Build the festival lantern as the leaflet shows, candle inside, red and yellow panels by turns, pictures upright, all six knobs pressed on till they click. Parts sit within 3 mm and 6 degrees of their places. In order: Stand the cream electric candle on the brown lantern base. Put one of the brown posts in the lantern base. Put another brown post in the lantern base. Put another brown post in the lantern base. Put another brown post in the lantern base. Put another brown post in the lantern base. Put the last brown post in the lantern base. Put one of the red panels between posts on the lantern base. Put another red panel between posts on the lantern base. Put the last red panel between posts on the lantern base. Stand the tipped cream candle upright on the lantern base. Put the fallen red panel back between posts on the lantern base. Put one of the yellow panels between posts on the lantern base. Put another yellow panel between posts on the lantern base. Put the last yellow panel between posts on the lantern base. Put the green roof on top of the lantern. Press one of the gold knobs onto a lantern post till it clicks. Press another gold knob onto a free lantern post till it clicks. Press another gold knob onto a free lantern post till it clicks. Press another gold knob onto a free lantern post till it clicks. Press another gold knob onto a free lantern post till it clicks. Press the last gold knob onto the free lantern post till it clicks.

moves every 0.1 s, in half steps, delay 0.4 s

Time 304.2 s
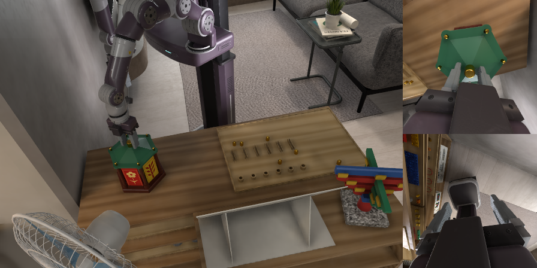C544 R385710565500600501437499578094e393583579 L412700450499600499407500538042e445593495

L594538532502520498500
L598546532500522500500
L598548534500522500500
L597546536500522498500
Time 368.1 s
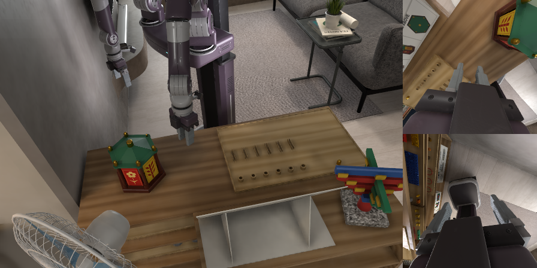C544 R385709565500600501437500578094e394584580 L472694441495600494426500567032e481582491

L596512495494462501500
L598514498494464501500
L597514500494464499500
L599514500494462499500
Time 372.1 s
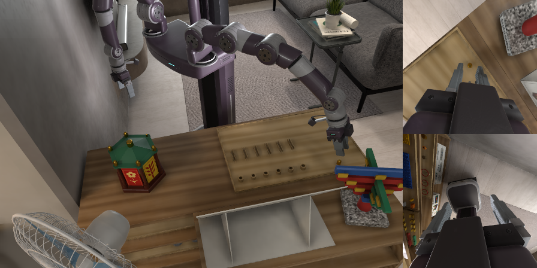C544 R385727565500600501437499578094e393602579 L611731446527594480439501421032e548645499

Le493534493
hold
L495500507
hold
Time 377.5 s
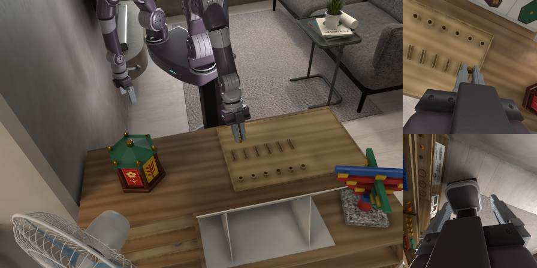C544 R385734565500600501437499578094e394608581 L510713456511594466404501472015e494600516

L384480515500538502500
L384482517502538502500
L382482517502540502500
L382482517500538502500
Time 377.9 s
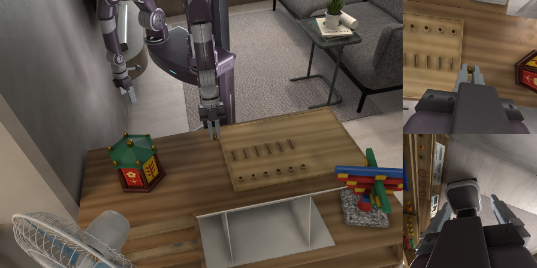C544 R385734565500600501437499578094e394608581 L489710459503594466400501494015e487598520

L381480519500538502500
L381482519502538502500
L381482519502536502500
L387482520502534502500
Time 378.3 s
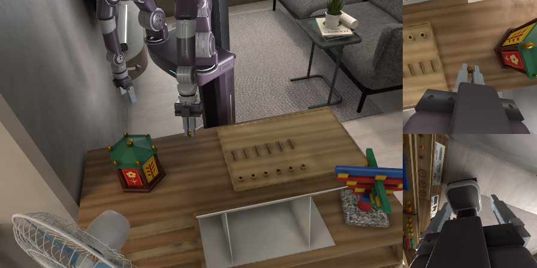C544 R385734565500600501437499578094e394608581 L462705462492594467403501526015e478595524

L394484519500532502500
L412488516500524502500
L439494514502516502500
R501500504 L466502511502510502500
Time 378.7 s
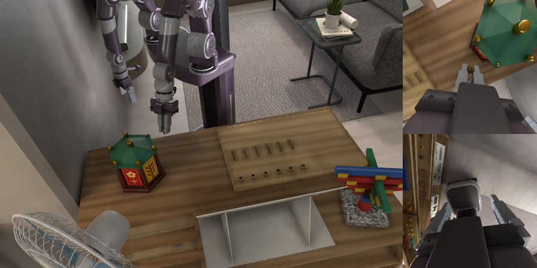C544 R385734565500600501437500578094e394608581 L438701465484594471413501550015e471594525

L485510506500504502500
L495514505
L499512506
L499506504
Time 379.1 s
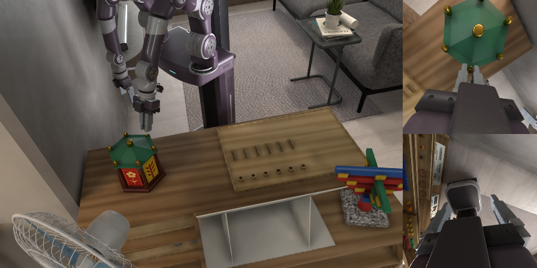C544 R385734565500600501437500578094e394608581 L425700467480594473420500561015e467595524

hold
hold
hold
hold
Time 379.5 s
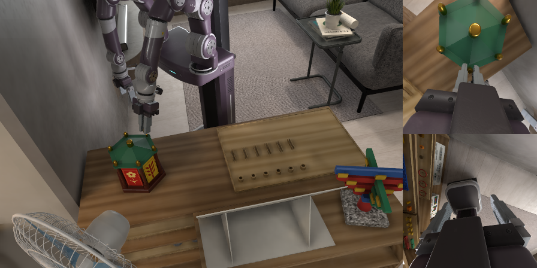C544 R385734565500600501437500578094e394608581 L424703467479594474421499561015e465596523

L499500506
hold
hold
L499498506
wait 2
L501502504
hold
L499510504
L499516504
L499520504
L499522506
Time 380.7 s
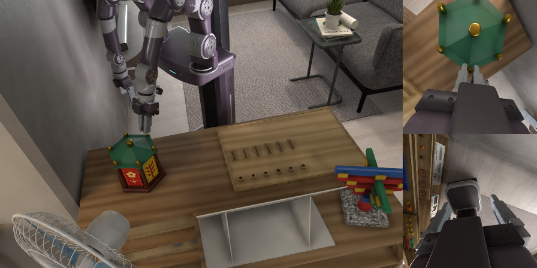C544 R385734565500600501437500578094e394608581 L424703467479594473421499561015e465596523

L499520506
L499514506
L501512506
hold
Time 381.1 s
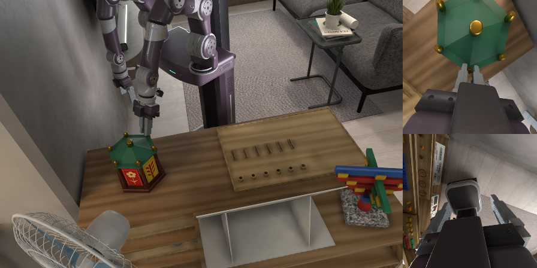C544 R385734565500600501437500578094e394608581 L424706467479594474421499561015e464598521

hold
hold
hold
L501502508
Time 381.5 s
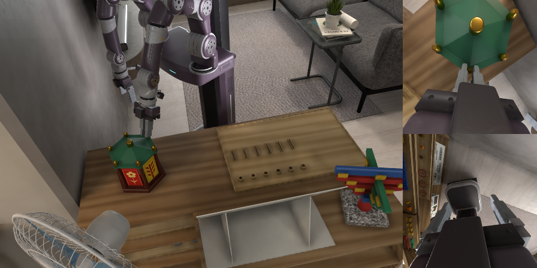C544 R385734566500600500437500578094e394608581 L424708467478594473421499561015e463599520

L501492506
L499490504
hold
hold
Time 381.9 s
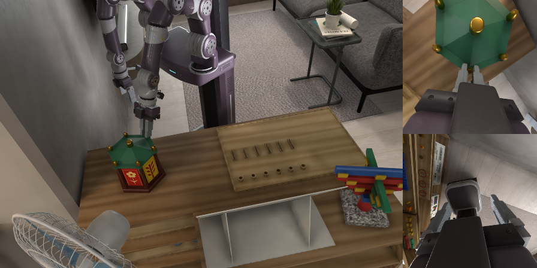C544 R385734565500600501437500578094e394608580 L424708467478594473421499561015e463599520

L499498506
hold
hold
L499502504
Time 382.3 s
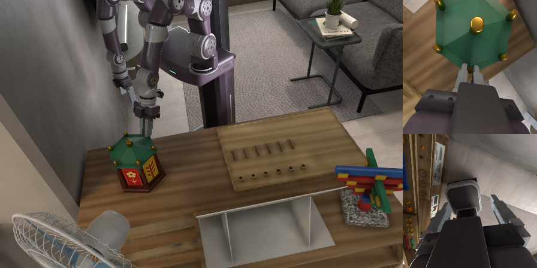C544 R385734565500600501437500578094e394608581 L424707467479594474421499561015e464598521

L499506504
hold
L499502506500500500514
L499500506500500500510
hold
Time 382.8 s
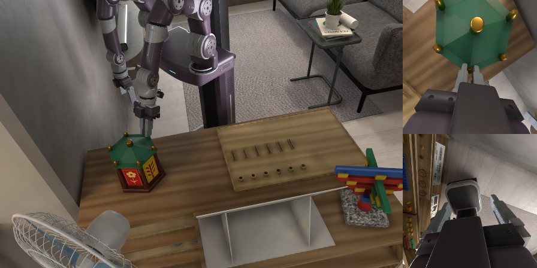C544 R385734565500600501437500578094e394608581 L424707467479594474421499561015e464598521

hold
hold
hold
L499472504
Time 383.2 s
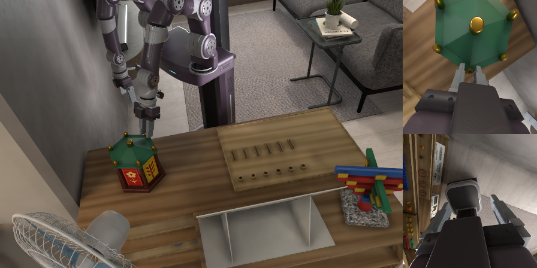C544 R385734565500600501437500578094e394608581 L424708467478594474421499561025e463599520

L503444509
L519436530505500495500
L536442553510500489540
L549458569517500485540
L556474576519500483540
L546488564516500486540
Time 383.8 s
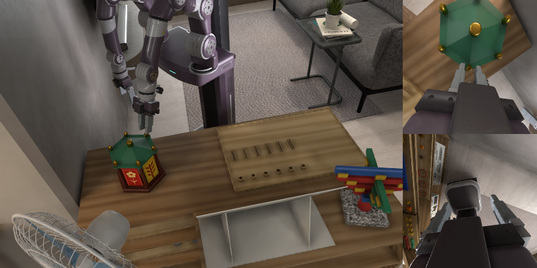C544 R385734565500600501437500578094e394608581 L425700468479594474421499561025e466596523

L531496548512500490540
L516500527507500495513
hold
L501500506500500498500
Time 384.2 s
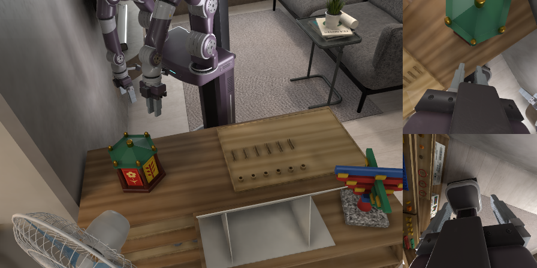C544 R385734565500600501437500578094e394608581 L437692483489598486421500561057e475588536

hold
hold
hold
hold
